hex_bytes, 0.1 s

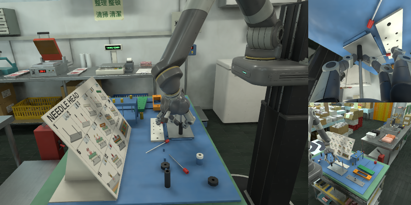R 100 381 750, 23 88 42, -82 -6 57, 12, tips 0 -18 175, 30 98 175, 0 17 178, -30 95 177. Base. Camera 458, -1 35 94, 100 3 0

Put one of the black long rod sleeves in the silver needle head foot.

800800800800800800EE58007D980780080080080083B814800800800800800800
